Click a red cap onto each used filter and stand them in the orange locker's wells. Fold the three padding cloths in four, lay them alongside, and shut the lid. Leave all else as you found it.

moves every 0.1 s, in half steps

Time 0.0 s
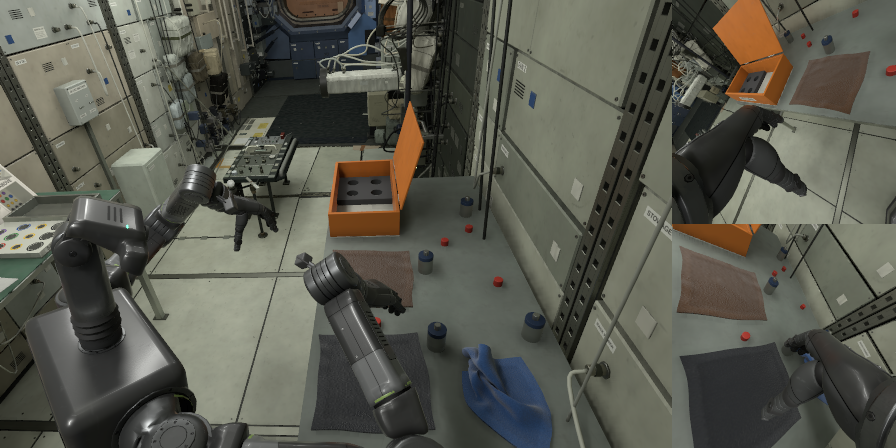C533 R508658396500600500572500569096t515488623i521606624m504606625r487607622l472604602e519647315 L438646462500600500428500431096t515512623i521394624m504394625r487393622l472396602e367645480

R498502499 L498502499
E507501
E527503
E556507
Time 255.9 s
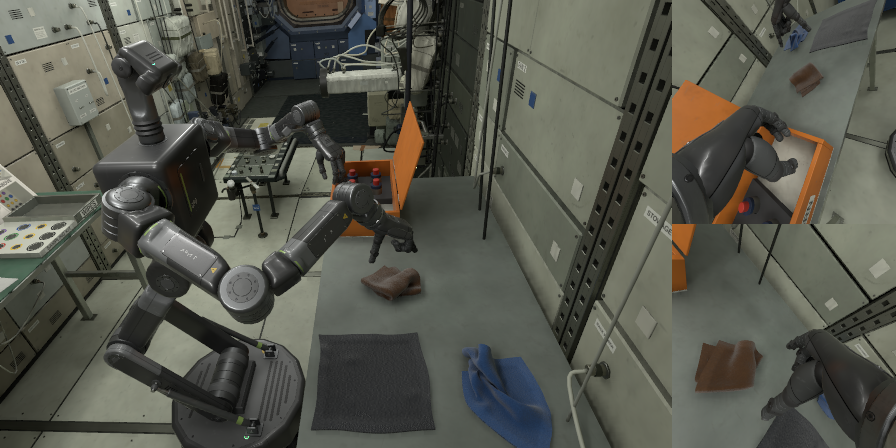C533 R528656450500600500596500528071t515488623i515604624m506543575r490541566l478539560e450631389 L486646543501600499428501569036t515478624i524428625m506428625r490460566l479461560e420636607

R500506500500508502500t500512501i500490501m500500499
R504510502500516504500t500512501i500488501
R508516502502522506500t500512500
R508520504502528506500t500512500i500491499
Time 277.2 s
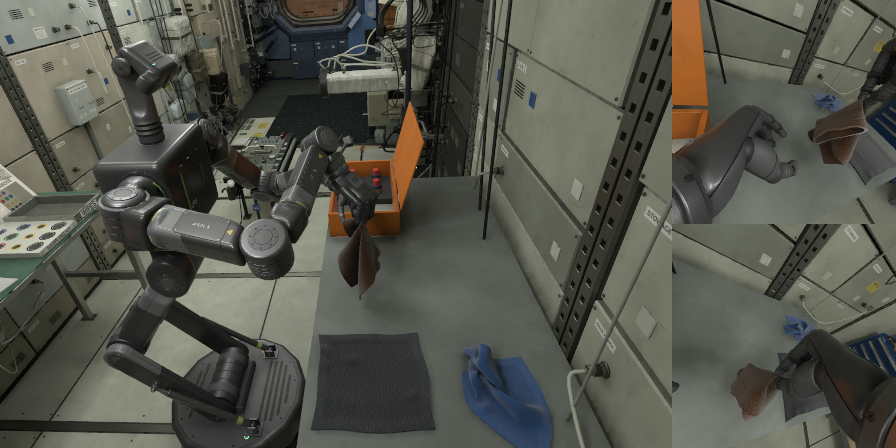C533 R510637461500600500585500448000t513532625i518546624m506545563r490543556l478542551e460615404 L503660498495558418400500506026t515482624i516425626m506456575r490460566l479461560e421669577

hold
hold
hold
hold
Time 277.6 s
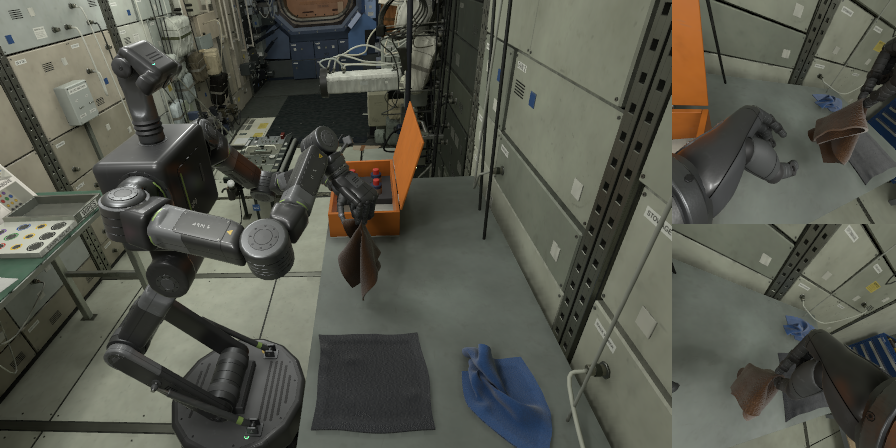C533 R510637461500600500585500448000t513532625i518546624m506545563r490543556l478542551e460615404 L503660498495558418400500506026t515482624i516425626m506456575r490460566l479461560e421669577

hold
hold
hold
hold
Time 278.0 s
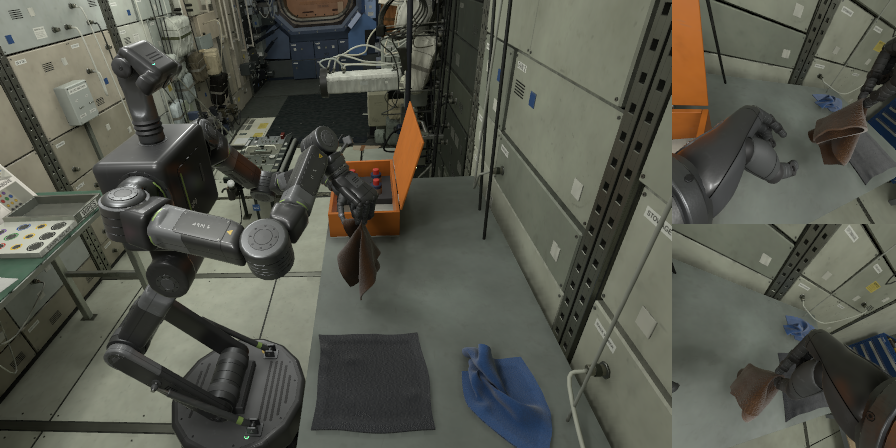C533 R510637461500600500585500448000t513532625i518546624m506545563r490543556l478542551e460615404 L503660498495558418400500506026t515482624i516425626m506456575r490460566l479461560e421669577

hold
hold
hold
hold
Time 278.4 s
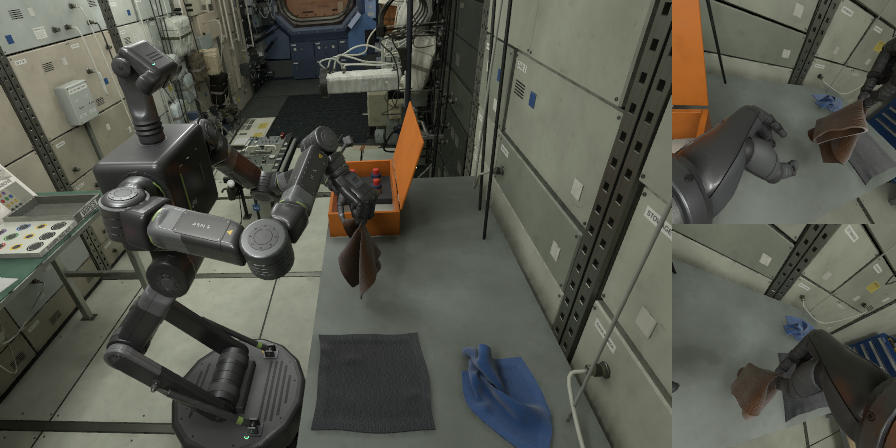C533 R510637461500600500585500448000t513532625i518546624m506545563r490543556l478542551e460615404 L503660498495558418400500506026t515482624i516425626m506456575r490460566l479461560e421669577

hold
hold
hold
hold
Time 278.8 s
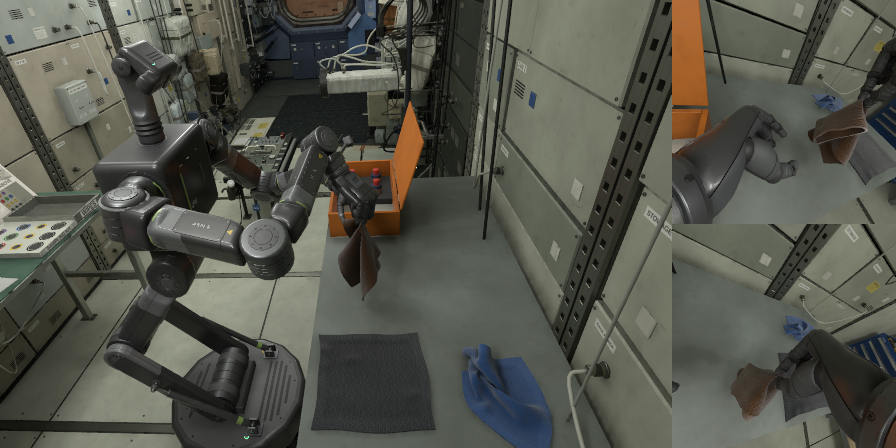C533 R510637461500600500585500448000t513532625i518546624m506545563r490543556l478542551e460615404 L503660498495558418400500506026t515482624i516425626m506456575r490460566l479461560e421669577

hold
hold
hold
hold
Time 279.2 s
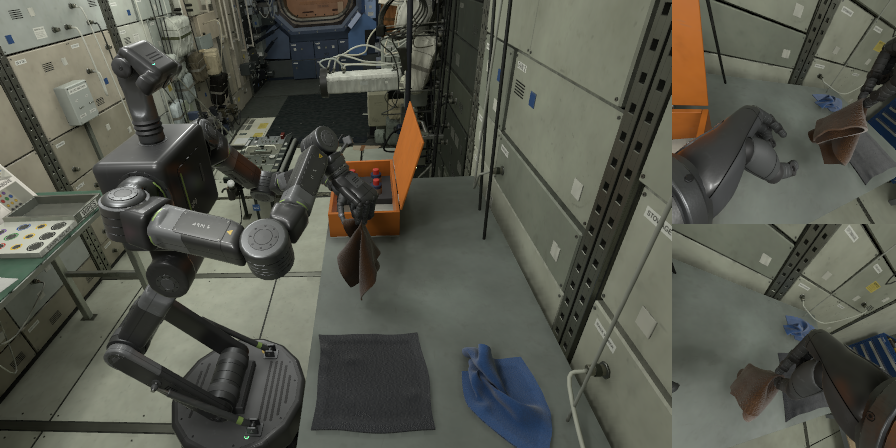C533 R510637461500600500585500448000t513532625i518546624m506545563r490543556l478542551e460615404 L503660498495558418400500506026t515482624i516425626m506456575r490460566l479461560e421669577

hold
hold
hold
hold
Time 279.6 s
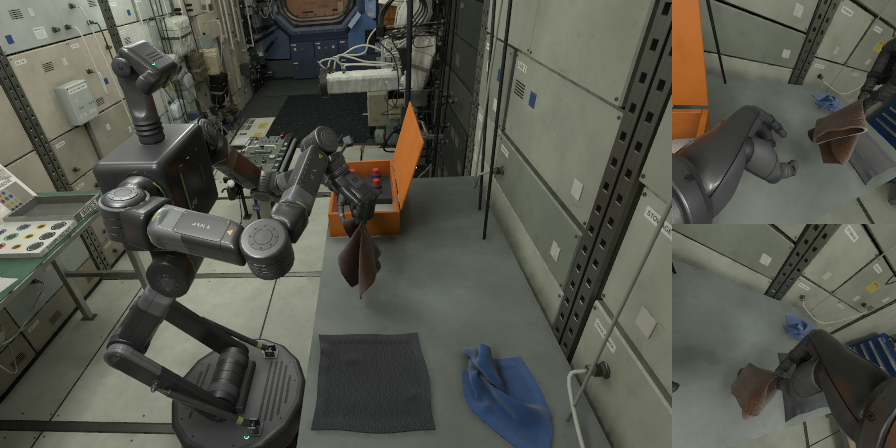C533 R510637461500600500585500448000t513532625i518546624m506545563r490543556l478542551e460615404 L503660498495558418400500506026t515482624i516425626m506456575r490460566l479461560e421669577

hold
hold
hold
hold
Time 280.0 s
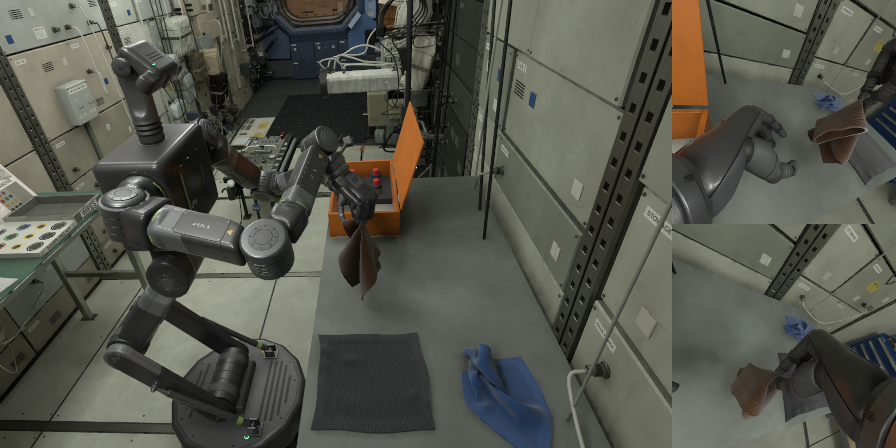C533 R510637461500600500585500448000t513532625i518546624m506545563r490543556l478542551e460615404 L503660498495558418400500506026t515482624i516425626m506456575r490460566l479461560e421669577

hold
hold
hold
hold
L494498506504502498500
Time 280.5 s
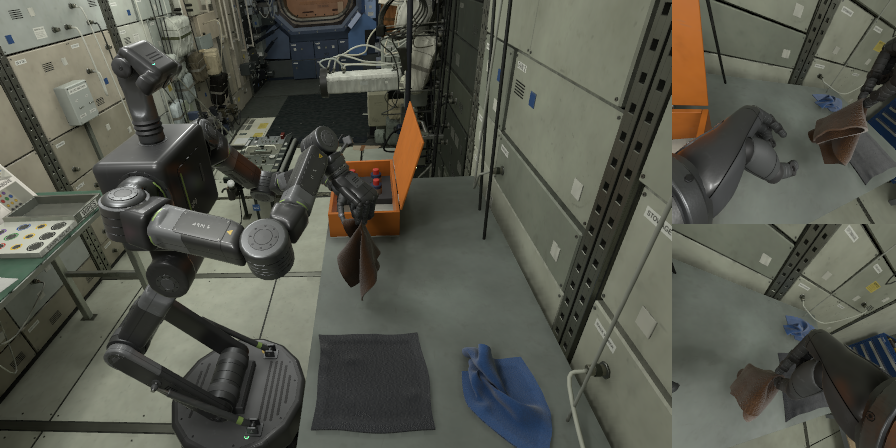C533 R510637461500600500585500448000t513532625i518546624m506545563r490543556l478542551e460615404 L503660498495558419400500506026t515482624i516425626m506456575r490460566l479461560e421669577

L490494512510506498500
R494504496500502500500 L483488523516508497500
R488508490500504500500e498490488 L479484529522512497500
R479512485500508500500e495482480 L475480537528514495500
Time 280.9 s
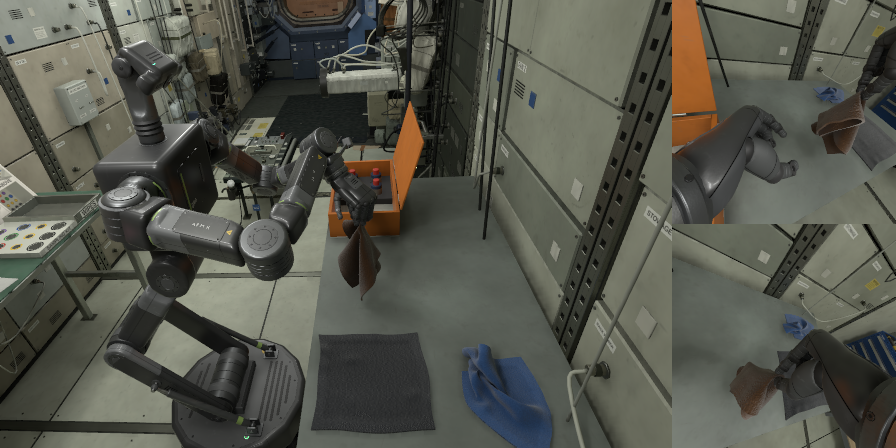C533 R508638460500600500584500446000t513532625i518546624m506545563r490543556l478542551e460615403 L500658503491567426401501513026t515482624i516425626m506456575r490460566l479461560e422665581

R475514481500510500500e495478478 L472478539530516495500
R471520481500510500500e493482474 L468478539530516495500
R471524481500512500500e493486476 L467480537532516495500
R480530489500512500500e495486484 L471482529530516493500
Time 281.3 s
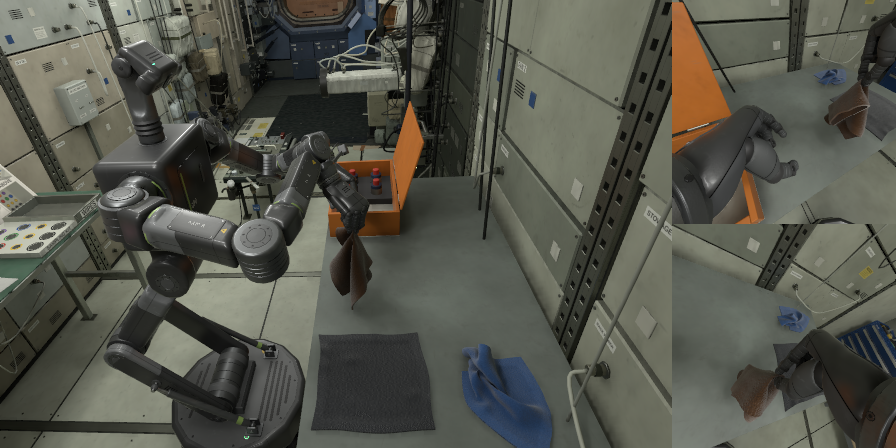C533 R503642456500600500580500440000t512532624i518546624m506545563r490543556l478542551e458612399 L494654512487581443403501523026t515482624i516425626m506456575r490460566l479461560e425657589

R490536498500510502500e500486496 L475488519528518491500
R502538510e504480508 L477492515526520489500
R513534518e507480514 L476490513526522487500
R517532521e509476522 L476490513526520487500
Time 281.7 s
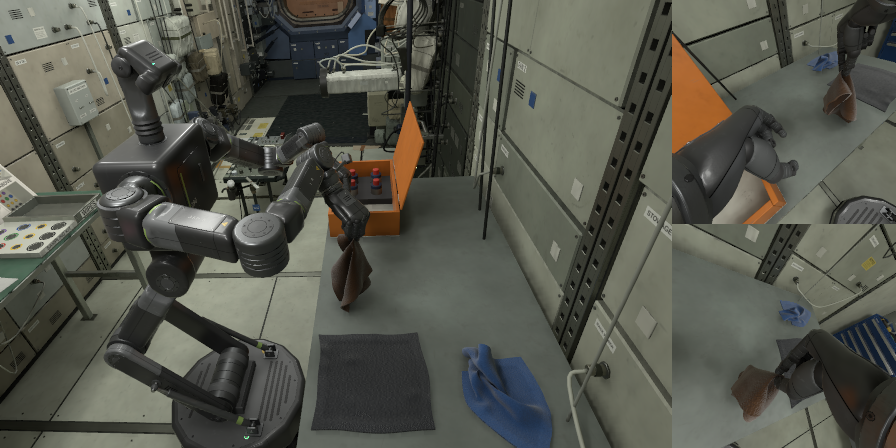C533 R504649459499600500578500437000t512532624i518546624m506545563r490543556l478542551e459609400 L490652516488591461407503537026t515482624i516425626m506456575r490459566l479461560e427651593

R517530523e509476522 L474490513526520487500
R519530523e509476526 L474492513528520487500
R519530521e509482528 L472492511528520487500
R519530521e509492530 L474490511526520487500
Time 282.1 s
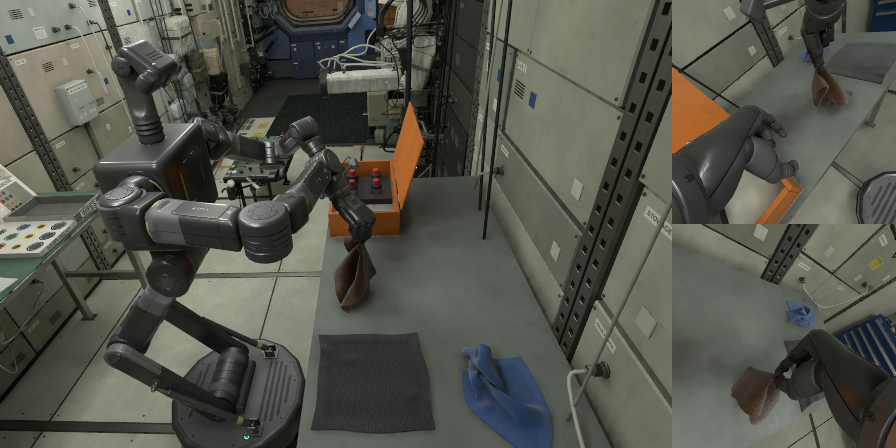C533 R509655464499600500578500437000t512532624i518546624m506545563r490543556l478542551e461605405 L485650519493598479413504549026t515482624i516425626m506456575r490459566l479461560e429647596

R517532521e507504526 L474492511526520489500
R517532521 L476492511524518489500
R517532521 L476494509522516489500
R517532521 L480496507518512491500
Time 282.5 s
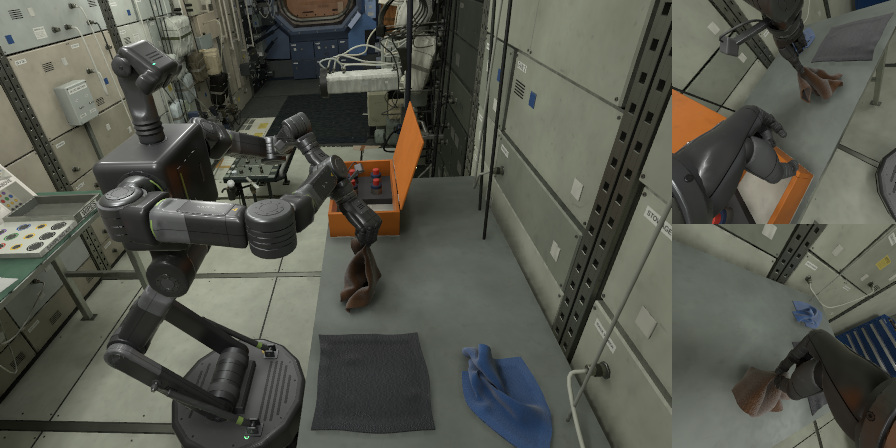C533 R512661468499600500578500437000t512532624i518546624m506545563r490543556l478542551e462607410 L481649522499600495420502560026t515482624i516425626m506456575r490459566l479461560e430643598

R517532521 L486498505514510495500
R517532521
R517532521
R517532521
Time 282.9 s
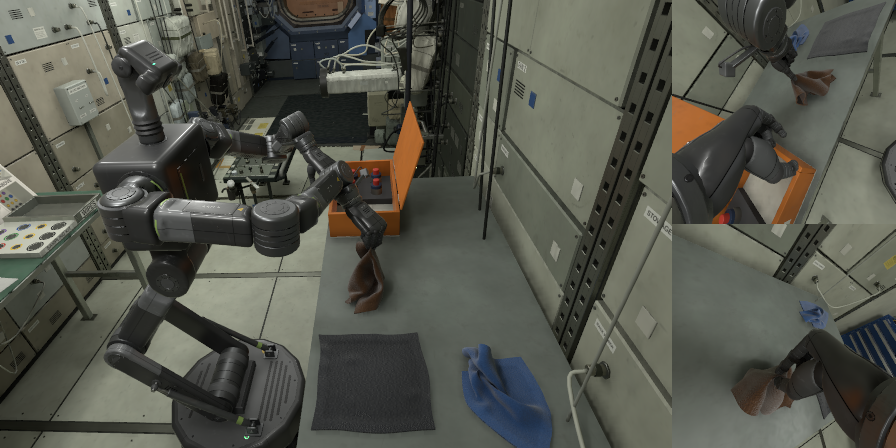C533 R516667473499600500578500437000t512532624i518546624m506545563r490543556l478542551e463610416 L480649523500600500422500562026t515482624i516425626m506456575r490459566l479461560e431641598

R519532521 L496500498
R519532521
R519530521
R519530521
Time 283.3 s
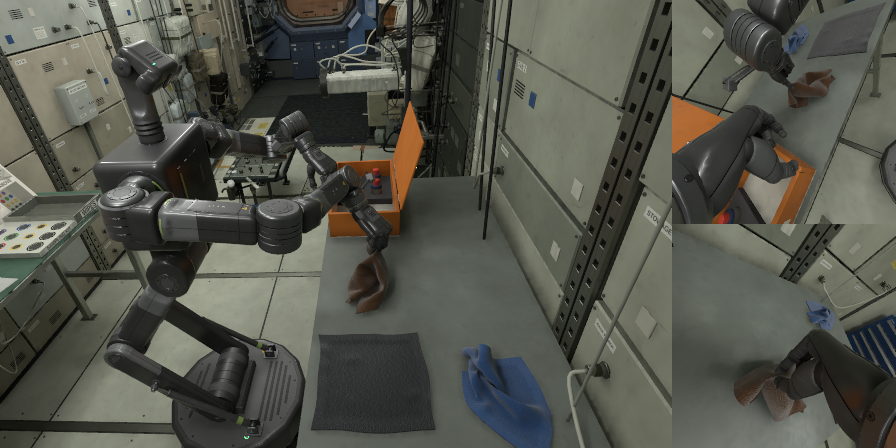C533 R520673478499600500578500437000t512532624i518546624m506545563r490543556l478542551e463614423 L480648523500600500422500562026t515482624i516425626m506456575r490459566l479461560e431641598

R519530521
R521530521
R521528521
R521530521e494526540
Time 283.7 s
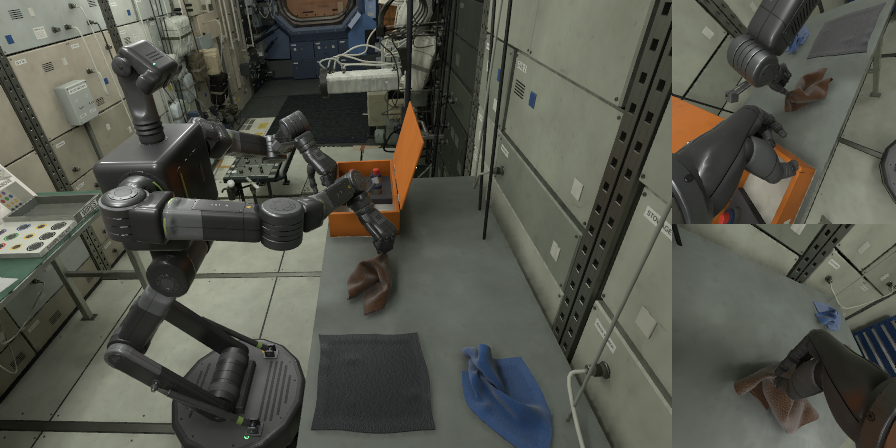C533 R525679482499600500578500437000t512532624i518546624m506545563r490543556l478542551e463617431 L480648523500600500422500562026t515482624i516425626m506456575r490459566l479461560e431641598

R521528521e492532540 L498502498500500498500
R519528519
R517524517
R513518514
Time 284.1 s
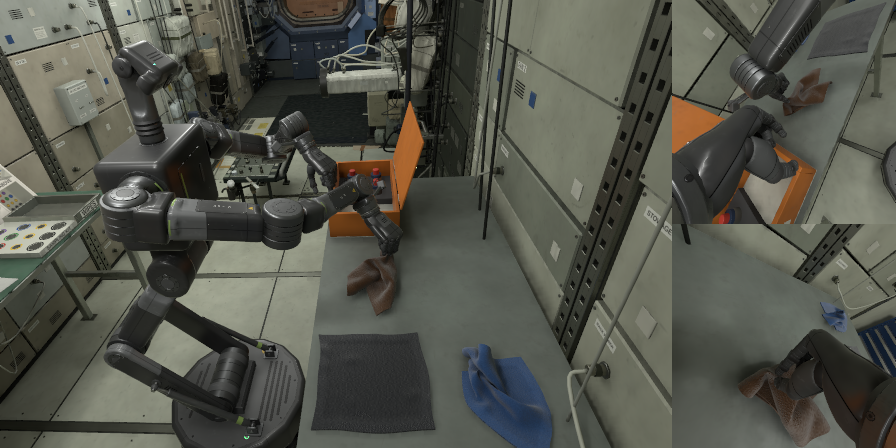C533 R529684486499600500578501437000t512532624i518546624m506545563r490543556l478542551e462623439 L480649523500600500422501562026t515482624i516425626m506456575r490459566l479461560e431642598

R510514510
hold
R500504500500500498500
hold
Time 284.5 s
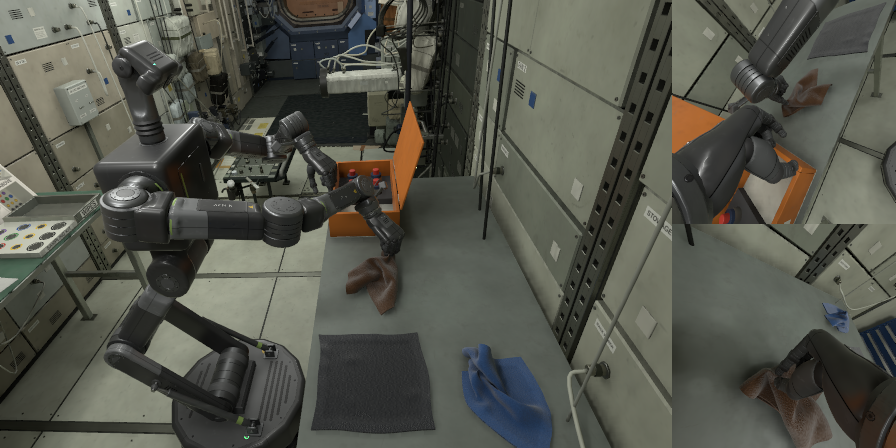C533 R530685487500600500578500437000t512532624i518546624m506545563r490543556l478542551e461623442 L480649523500600500422501562026t515482624i516425626m506456575r490459566l479461560e431642598

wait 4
Rt504518495i502487494m500500501
Rt503507498i499502500m500499505r500499502l501499503
Rt503494499i497521502m500499509r500498507l501497505
Rt503489500i498524501m500501507r500498509l500498504
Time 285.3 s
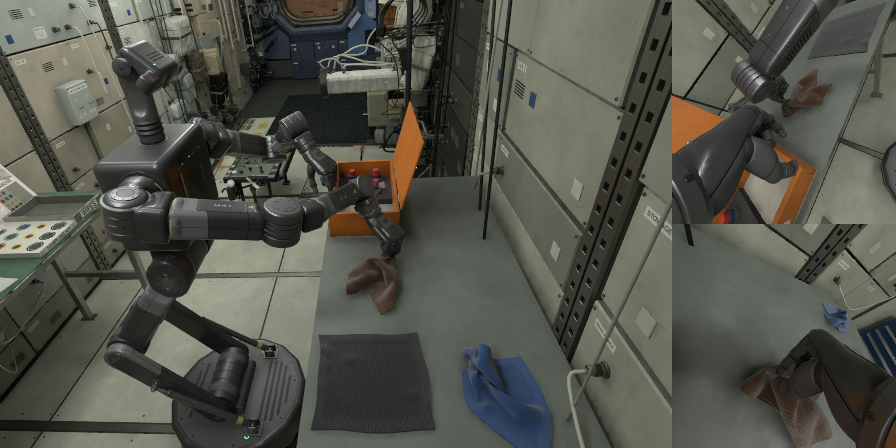C533 R530685487500600500578500437000t513533624i517552625m506544568r490541559l479540554e461623442 L480649523500600500422501562026t515482624i516425626m506456575r490459566l479461560e431642598

Rt503487500i498524499m500500506l500499503
Rt501492500i500511499m500499504r500500504l500500502
Rt500498500i500503500
Rl500500502
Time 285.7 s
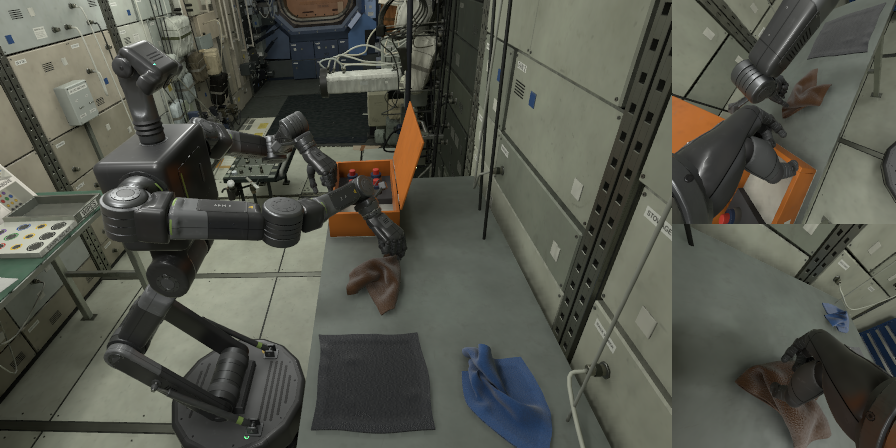C533 R530685487500600500578500437022t515521624i515573625m506543574r490540566l479539558e461623442 L480649523500600500422501562026t515482624i516425626m506456575r490459566l479461560e431642598

hold
Ri500499500l500500502
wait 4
R498488496500498500500 Lt500499500i499502500
R498474492500494500500 Lt500493499i500507499m500500499r500500499l500500499
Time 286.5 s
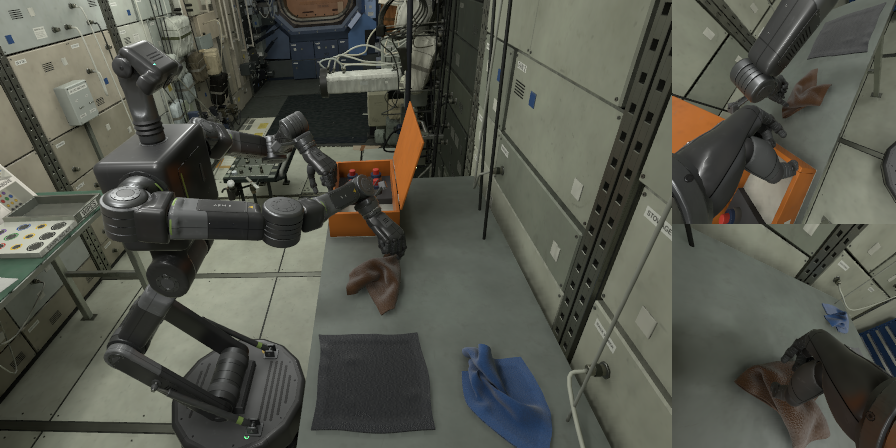C533 R530684487500600500579500438021t515522624i515572625m506543574r490540566l478539560e461623441 L480649523500600500422501562025t515481624i515425626m506456575r490459566l479461560e431642598

R497456484500490500500 Lt500498500i500502500r500501500
R495446478502488500500 Lt500495499i500505499r500500499
R493448466502484500500 Lt501489498i501512498m500500497r500500497l500499498
R488458456500478500500 Lt500499500i500502500m500500501r500499500l500500501
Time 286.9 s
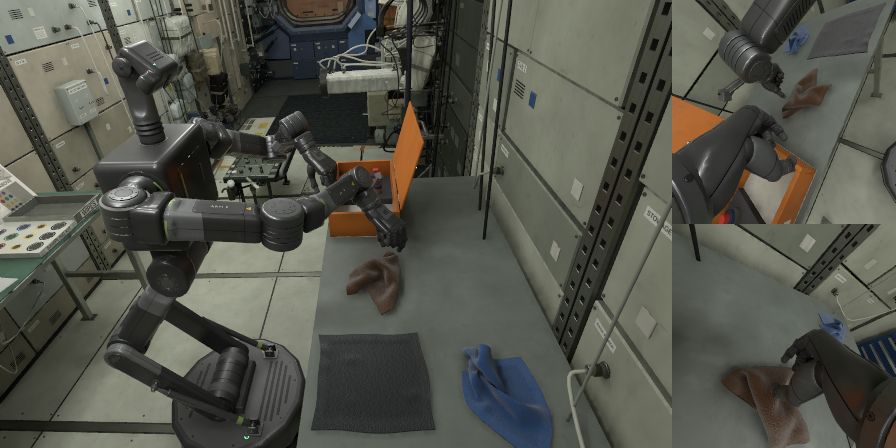C533 R529674482500600500584500446021t515522624i515572625m506543574r490540566l478539560e463619432 L480649523500600499422501562011t515472623i516435624m506457572r490460564l479461558e431642598

R482468447500472500500 Lt500504501i500496501r500500501l500500501
R480476443500466500500e494480402 Li499493501
R477478437500464500500e488478398
R477478433500464502500e482478401 L498502496
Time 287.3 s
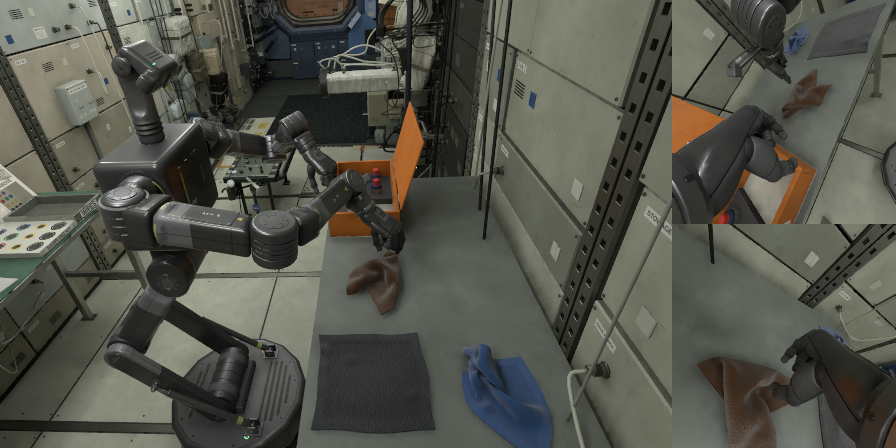C533 R525669471501600500594499466021t515522624i515572625m506543574r490540566l478539560e462615413 L480649523500600499422501562021t515478624i515429625m506457574r490460566l478461560e430641598

R477478429500464502500e474482397 L500504490500498500500
R477478429500464500500e468484401 L503506480
R477484429502464500500e464486409 L507510468500496500500
R477488429502464500500 L510514458500492500500
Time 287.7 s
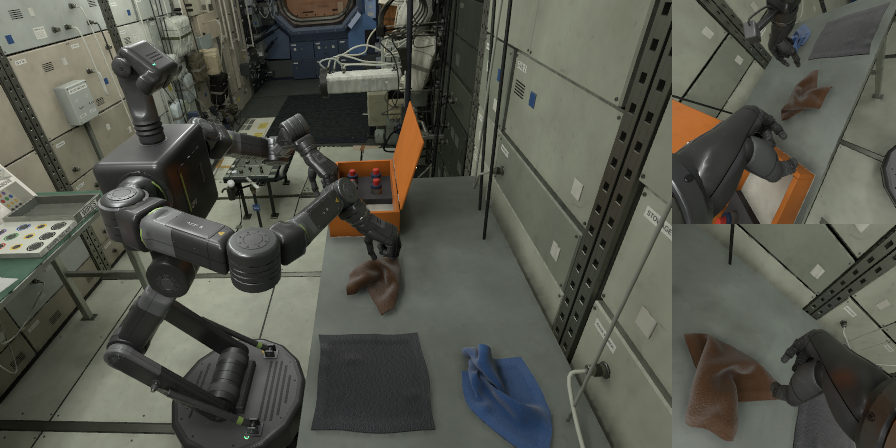C533 R521665457500600500600500491021t515522624i515572625m506543574r490540566l478539560e456612393 L481650519500600499421500561021t515478624i515428625m506457575r490460566l478461560e433643595

R477496427500464502500 L510516448500492500500
R477500425500464500500 L512518443502492500500
R479506427500464500500 L512518441502490500500
R479508427500464500500 L514520441500490500500
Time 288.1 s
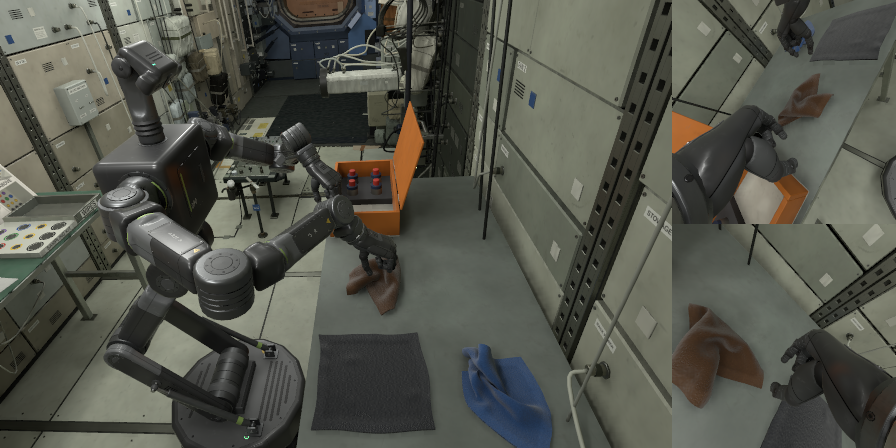C533 R517665443500600500599500516021t515522624i515572625m506543574r490540566l478539560e446612377 L484653508499600500417499555021t515478624i515428625m506457575r490460566l478461560e440646586

R481508435500468500500 L512520441500490498500
R482506443502472500500 L514520443500490498500
R486506455500476500500e465490465 L512516447500492498500
R491504466500482500500 L510516456500492500500
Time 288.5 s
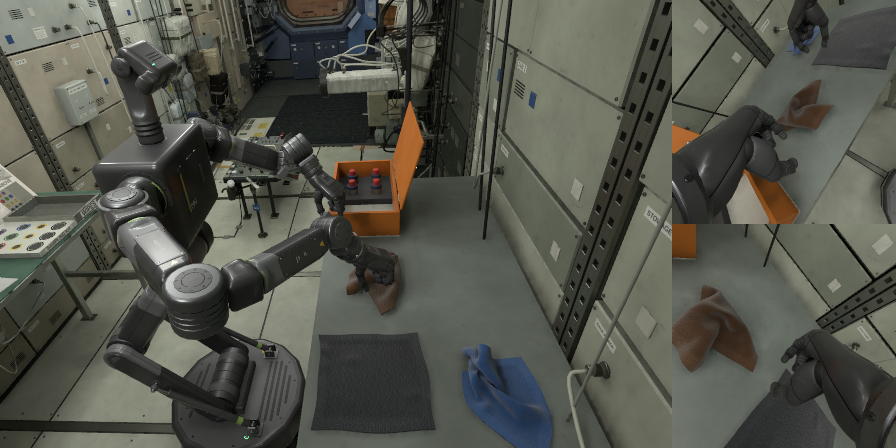C533 R514666432501600500594499534021t515522624i515572625m506543574r490540566l478539560e437612367 L486657496500600500414500550021t515478624i515428625m506457575r490460566l478461560e445649575

R495502482 L507514464500494500500
L505512474
hold
L500502498
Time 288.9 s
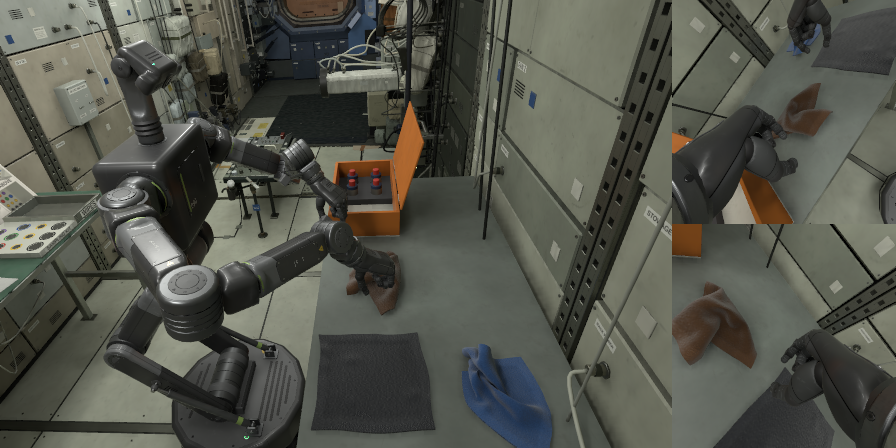C533 R514666430500600500593500536021t515522624i515572625m506543574r490540566l478539560e435611366 L488658492500600500413499548021t515478624i515428625m506457575r490460566l478461560e448650570

hold
hold
hold
L498502502500498500500
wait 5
R496502504 L498502504
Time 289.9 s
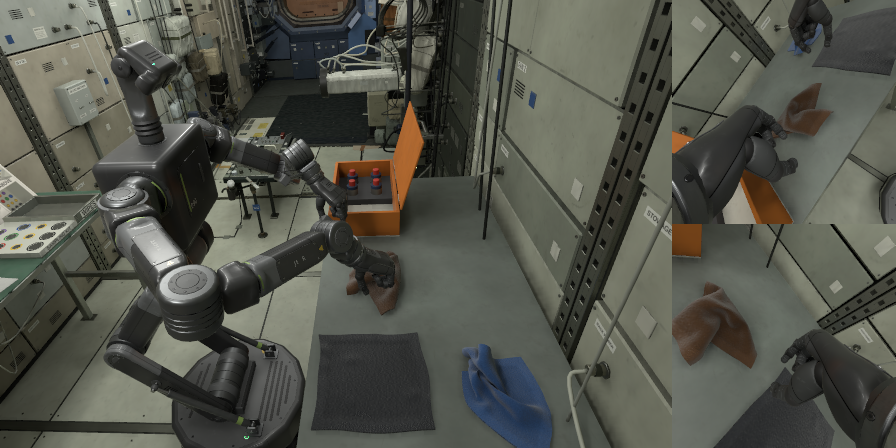C533 R514666430500600500593500536021t515522624i515572625m506543574r490540566l478539560e435611366 L488658492500600500412499548021t515478624i515428625m506457575r490460566l478461560e448650570

hold
R496502504
hold
hold
hold
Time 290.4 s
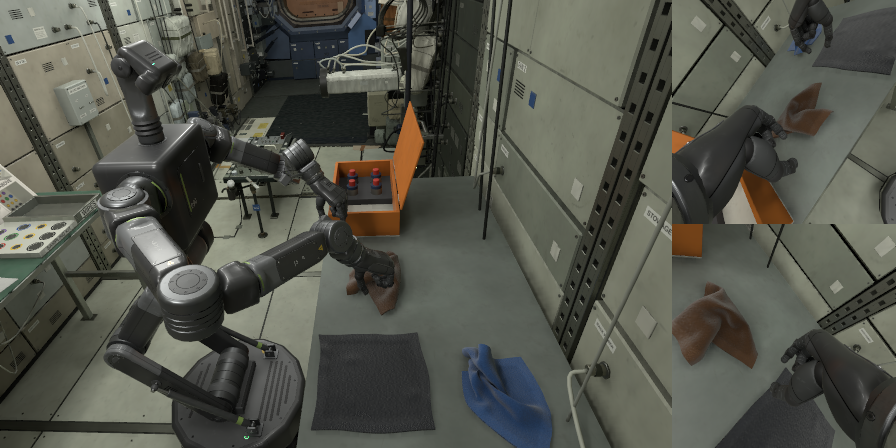C533 R514666431500600500593500536021t515522624i515572625m506543574r490540566l478539560e435611366 L488658492500600500412500548021t515478624i515428625m506457575r490460566l478461560e447650570

L500506494500496498500t500495500i500504500
L503512486498490498500
L505522474498482496500t500499500i500501500
L509528468500476496500t500494499i500506499m500500499r500500499l501500499
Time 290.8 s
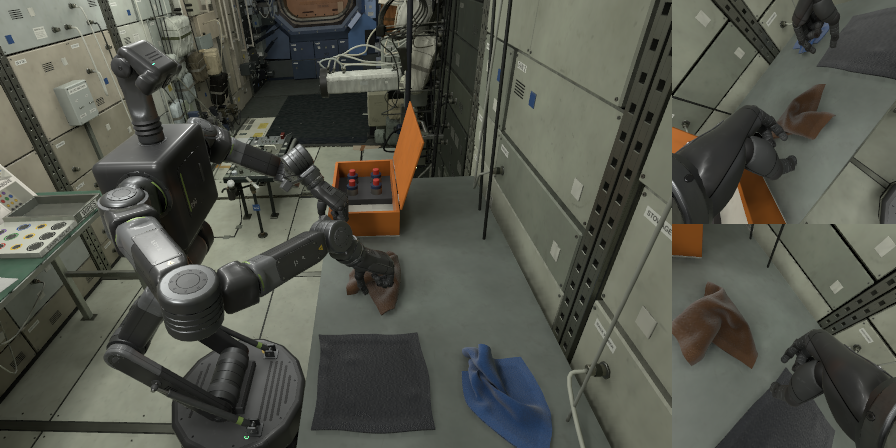C533 R514666431500600500593500536021t515522624i515572625m506543574r490540566l478539560e435611366 L489661489501600500408501540016t515475624i515431625m506457574r490460566l478461560e448651567

L510534460500472494500t500499500i500502500m501500500r500500501l501500500
L512536455498470494500t500494499i500506499m500500499r500500499
L512538453498468492500t500501500i500499500m500500501r500500501
L512538453500466492500
